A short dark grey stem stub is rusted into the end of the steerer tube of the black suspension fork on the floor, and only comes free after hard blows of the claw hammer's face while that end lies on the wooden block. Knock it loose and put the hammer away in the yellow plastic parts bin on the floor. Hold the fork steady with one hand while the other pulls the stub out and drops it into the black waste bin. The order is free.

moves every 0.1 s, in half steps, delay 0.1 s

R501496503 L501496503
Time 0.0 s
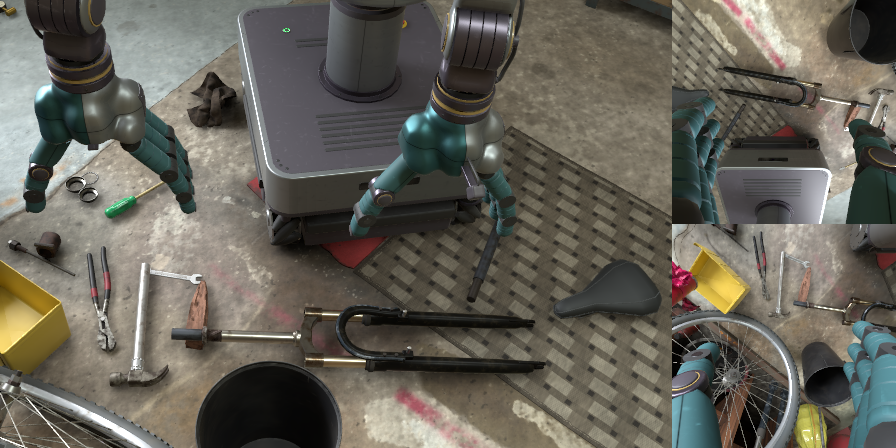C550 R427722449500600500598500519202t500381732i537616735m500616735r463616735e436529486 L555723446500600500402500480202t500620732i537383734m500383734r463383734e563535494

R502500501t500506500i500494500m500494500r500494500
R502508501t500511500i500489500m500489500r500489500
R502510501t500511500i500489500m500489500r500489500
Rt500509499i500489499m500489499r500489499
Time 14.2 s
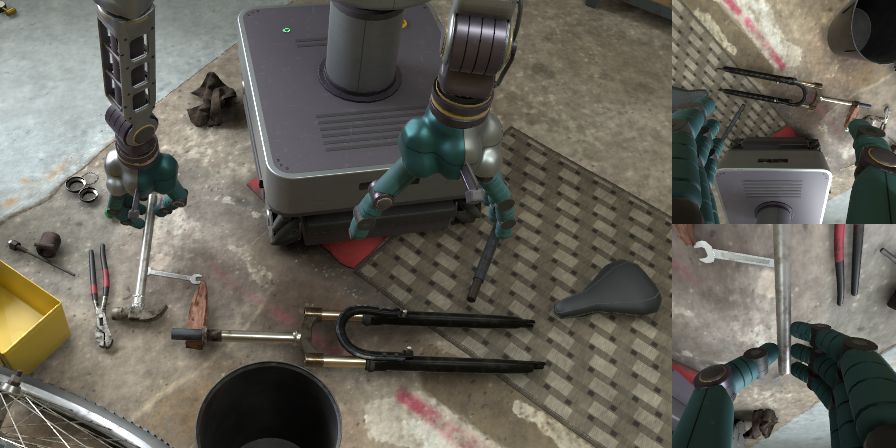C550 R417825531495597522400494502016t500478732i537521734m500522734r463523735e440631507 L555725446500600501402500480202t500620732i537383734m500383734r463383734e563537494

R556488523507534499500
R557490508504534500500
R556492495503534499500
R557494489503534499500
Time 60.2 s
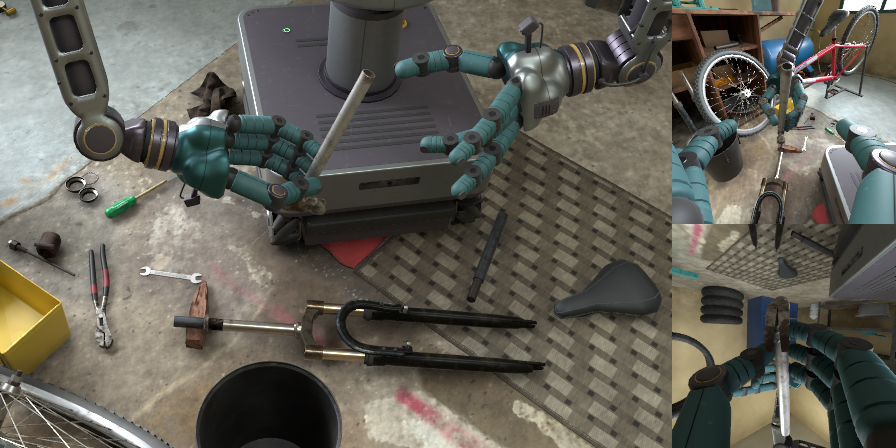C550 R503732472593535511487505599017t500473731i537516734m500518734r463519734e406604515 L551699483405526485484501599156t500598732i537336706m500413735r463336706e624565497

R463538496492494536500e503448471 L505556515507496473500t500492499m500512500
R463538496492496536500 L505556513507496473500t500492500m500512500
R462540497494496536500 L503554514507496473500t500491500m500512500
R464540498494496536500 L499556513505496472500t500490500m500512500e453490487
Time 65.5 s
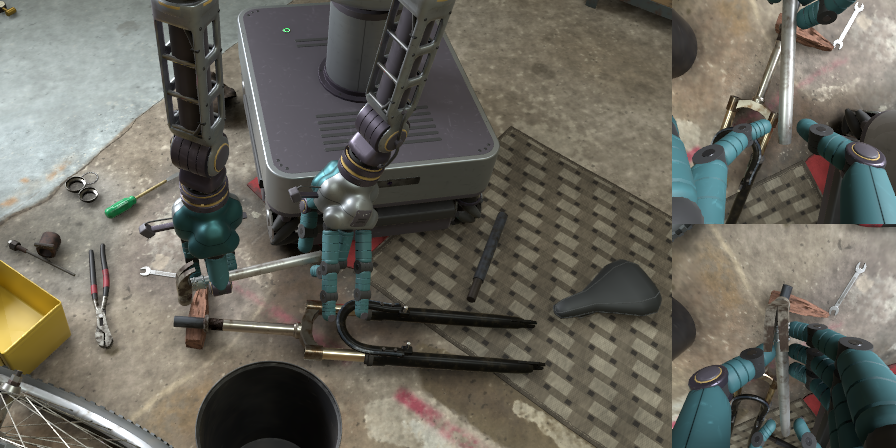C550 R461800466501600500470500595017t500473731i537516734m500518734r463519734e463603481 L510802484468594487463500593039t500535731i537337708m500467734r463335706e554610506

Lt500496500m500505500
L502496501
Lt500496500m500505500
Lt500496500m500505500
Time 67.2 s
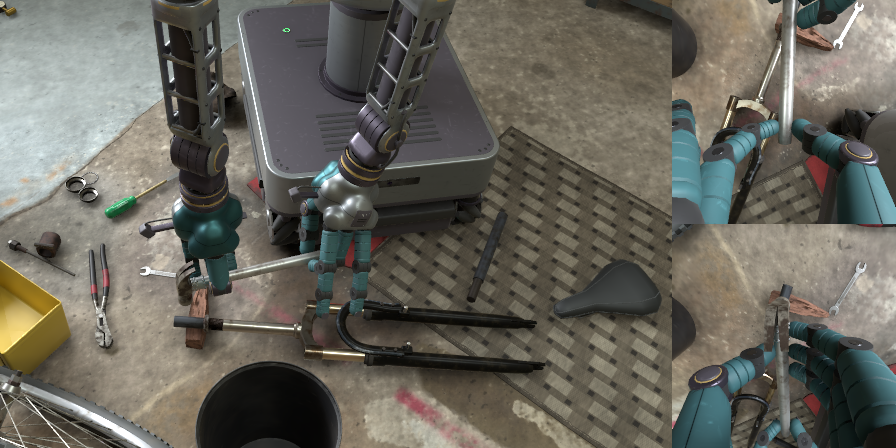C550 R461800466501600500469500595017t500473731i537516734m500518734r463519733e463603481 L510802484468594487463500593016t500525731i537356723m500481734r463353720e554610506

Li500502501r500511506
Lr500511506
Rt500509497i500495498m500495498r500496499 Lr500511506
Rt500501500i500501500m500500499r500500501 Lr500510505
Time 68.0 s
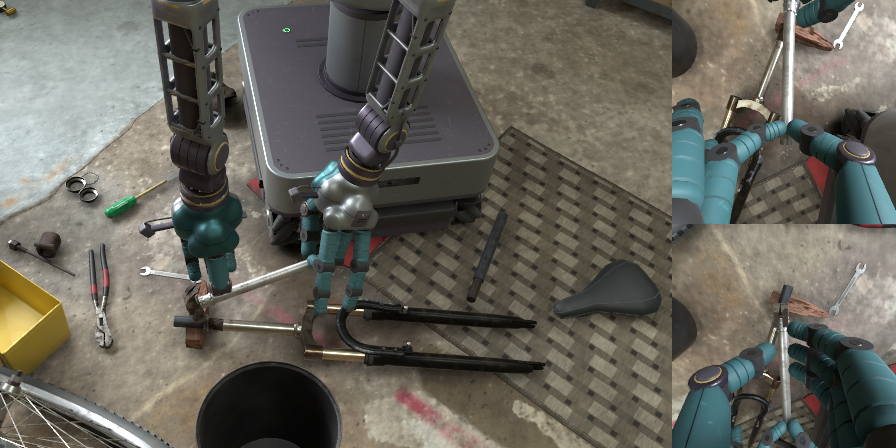C550 R461800466501600500470500595019t500471732i537518734m500519734r463520734e463602481 L510802484468594487463500593000t500517728i537363728m500494728r463375732e554610506

Rt500492500i500514500m500513500 Lt500490497m500513495
Rt500496500r500508500 Lt500506504i500473479m500490506r500461475
Lt500502503m500494505
Rt500501500m500501500 Lt500501503m500495505
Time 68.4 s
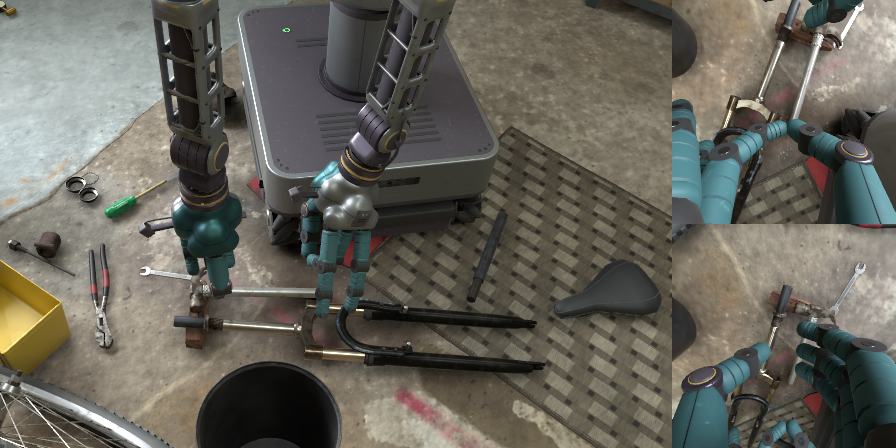C550 R461800466501600500469500595040t500464732i537532734m500532735r463531734e463602481 L510802484468594487463500593000t500519730i537351719m500491731r463356722e554610506

Lt500498501m500501502
Lt500496501m500503501r500497497
Lt500495500m500503500
R501498503t500501500i500499500m500499500 L502494501t500501500i500494494m500495500
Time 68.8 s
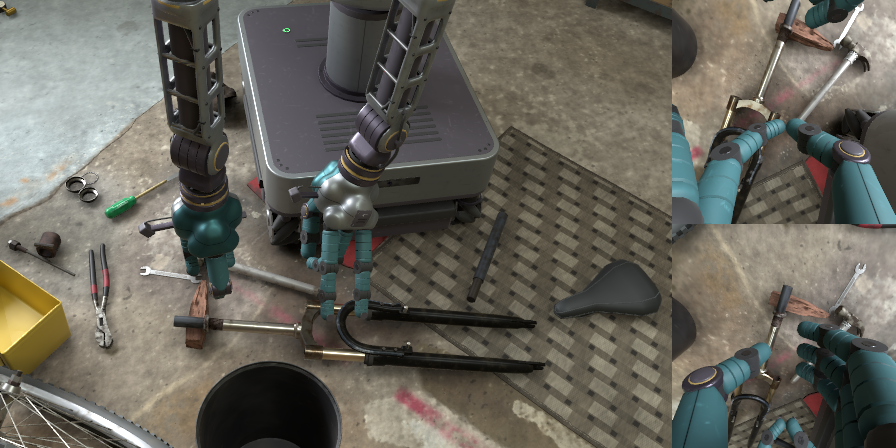C550 R461800466501600500469500595040t500464732i537532735m500533735r463532734e463602481 L510802484469594487463500593000t500517732i537341712m500490735r463336707e554610506

R501506520500508500500 L511480500t500507500m500489500
R501520539500516500500 L522460498t500513500i500494494m500484500
R501534565499524502500 L536440497t500517500m500482500
R502544579499532502500 L544426498t500519500i500494494m500481500
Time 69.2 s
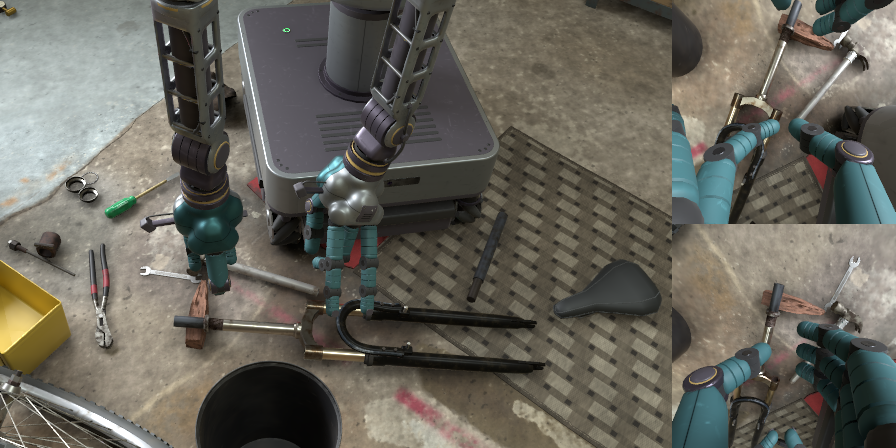C550 R461803471501600500476500597039t500465732i537532734m500532735r463532734e462604482 L513797484469594487463501593018t500524732i537342712m500478735r463336706e553606504

R502550590499536502500 L550418499t500519500m500482500e527422466
R501552591499536502500 L550414499e531420467
R501550591499534502500 L548418500i500493494
R502546585499534502500 L548424500i500493494
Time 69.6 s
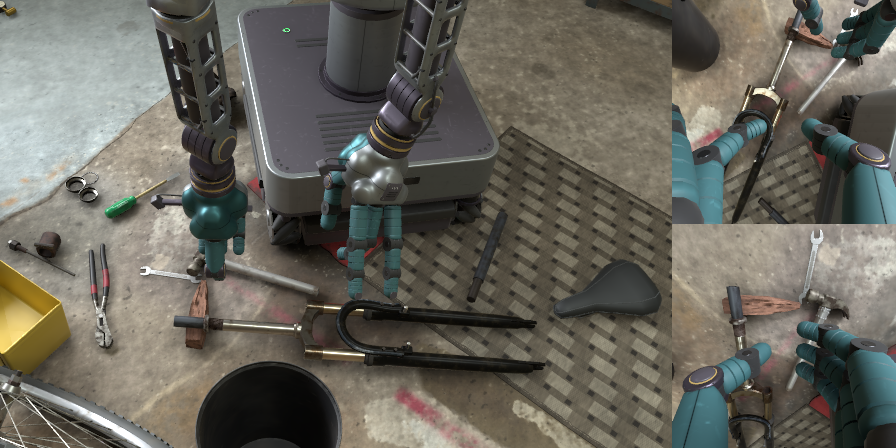C550 R461814489500600501501499600039t500465732i537532734m500532735r463532734e458614488 L523781483469594486462502593057t500544732i537342712m500459735r463336706e554590498

R503540577499530502500 L541432500
R499534565499526502500 L535440499
R500526552499520502500 L528452501e536460487
R499518539500516500500 L522464500e530470491
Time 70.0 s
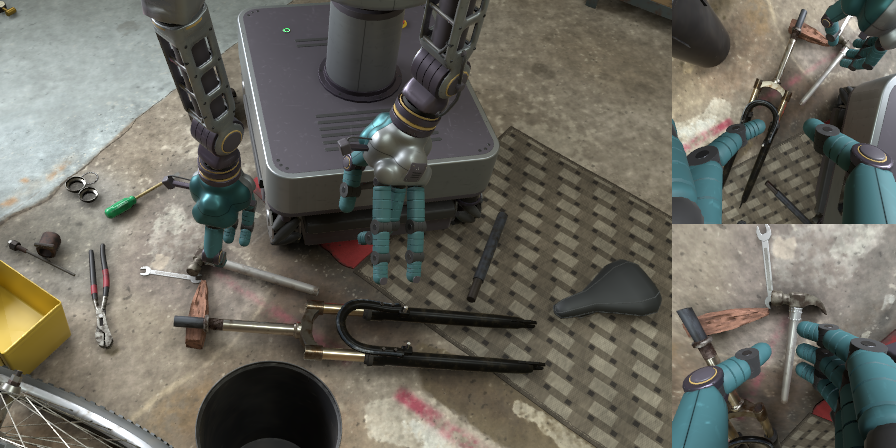C550 R461823504498600501522500598039t500465732i537532734m500532735r463532734e452624496 L531768482469594486463501593060t500546732i537336707m500457735r463336706e560576494

R502508522 L512478503e522486494
R499500508 L506490500e521496496
R502498501500500500500
R500496500
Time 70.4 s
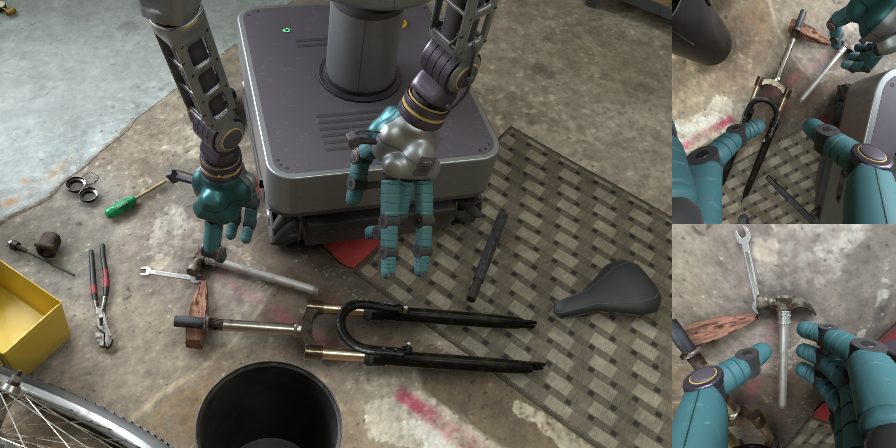C550 R461825508499600501527500596039t500465732i537532734m500532735r463532734e449628500 L533765483469594487463500593060t500546732i537336707m500457735r463336706e563571493

hold
hold
hold
R500500500
hold
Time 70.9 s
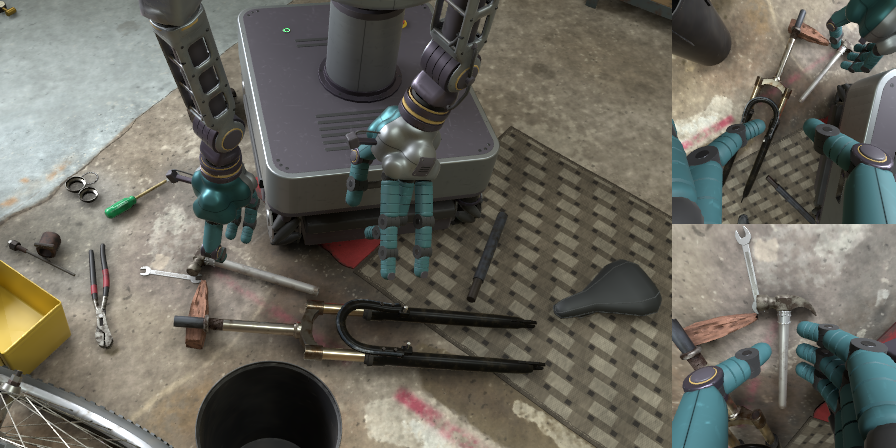C550 R461825508498600501527500596039t500465732i537532734m500532735r463532734e450628500 L533765483468594487463500593060t500546732i537336707m500457735r463336706e564571493

hold
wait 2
Lt500509503i500506505m500491503r500505505
Lt500528506i500513511m500470505r500520515
Lt500554505i500535523m500444504r500534523
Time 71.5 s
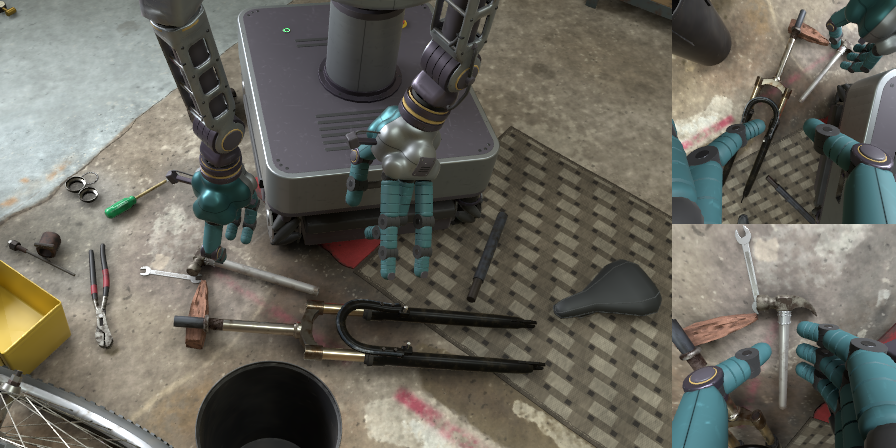C550 R461826508498600501527500596039t500465732i537532734m500532735r463532734e450628500 L533765483468594487463500593062t500547733i537337708m500456735r463336707e564571493

Lt500563498i500534521m500443499r500541523
Lt500546495m500460495r500530514
Lt500525494i500517507m500476494
Lt500513496i500511504
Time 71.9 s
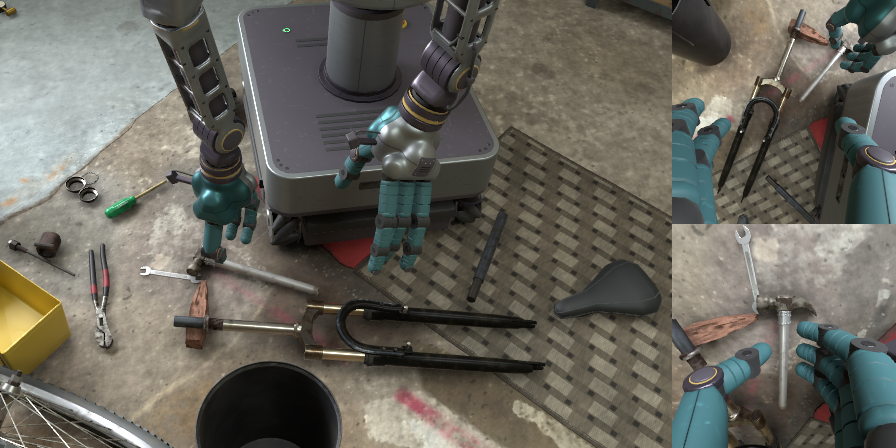C550 R461826508498600501527500596039t500465732i537532734m500532735r463532734e450628500 L533765483468594487463500593183t500607736i537372731m500395738r463378733e564571493

hold
Lt500507498
R500500500t500502500i500499500m500498500r500498501 Lt500502499i500501500
R499518502m500499500r500500501
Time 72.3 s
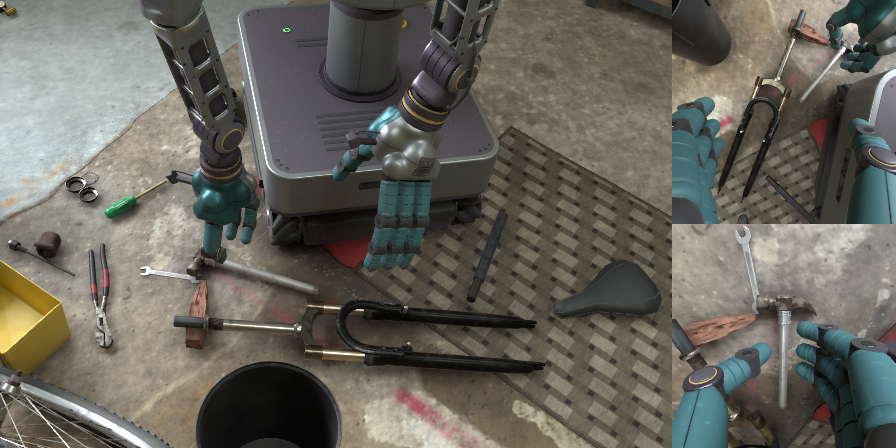C550 R461826508498600501527500596039t500465732i537532734m500532735r463532734e450628500 L533765483468594487463500593202t500619732i537383735m500384735r463383734e564571493

R498538504t500505499i500498500m500497500r500499500
R500554504t500501500i500499500m500499500r500499500
R498556504
R500550504
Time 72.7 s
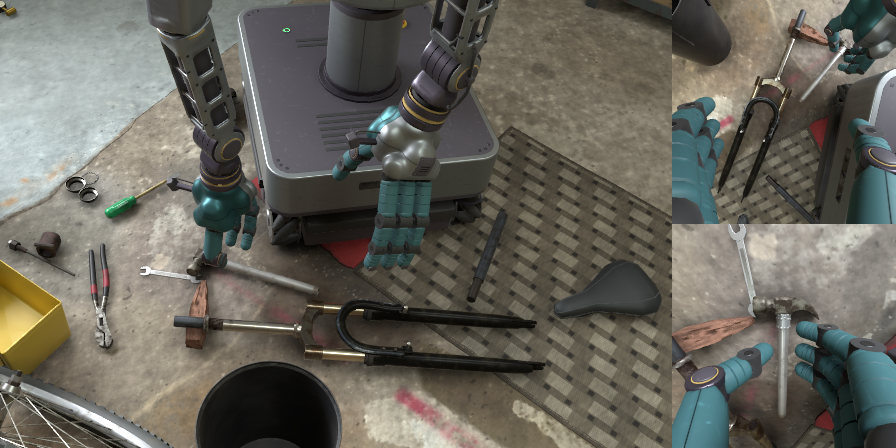C550 R461833508499600501527499596033t500468732i537530734m500530735r463531735e453635504 L533765483469594487463500593202t500619732i537383735m500384735r463383734e564571493

R498538504
R500520500
hold
hold
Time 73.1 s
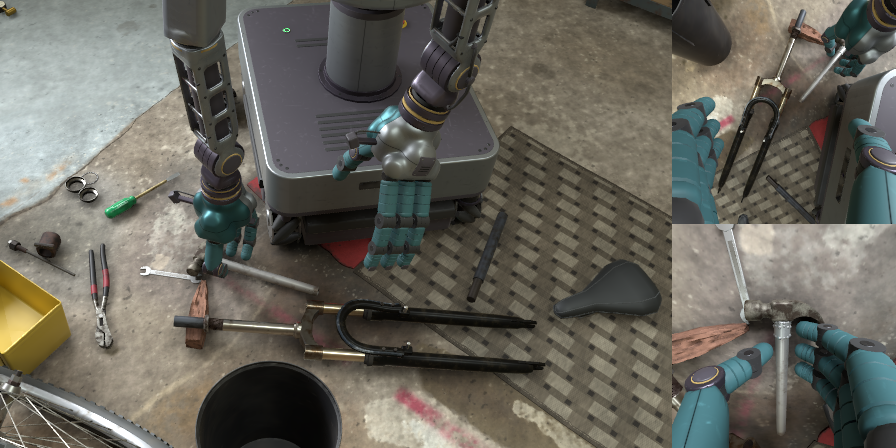C550 R461842508499600501527499596034t500468732i537530734m500530735r463531735e459644510 L533765483469594487463500593202t500619732i537383735m500384735r463383734e563571493

hold
hold
hold
hold
R500500500
